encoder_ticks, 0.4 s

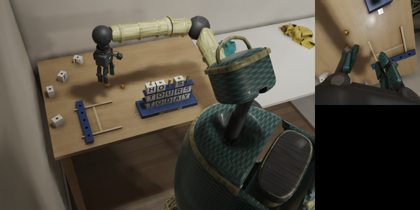R joints 101 39 91 102 -80 -96 -135, 733 -113 188, -1 0 -100, -31 95 1, 56. Torso joints 588. Base. Camera -58 623 1178, 36 -56 -75, -80 -60 6
3195,2496,3080,3209,1142,958,515,56,588,0,0,2048

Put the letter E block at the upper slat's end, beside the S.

3173,2373,3049,3025,1110,997,641,56,587,0,0,2048
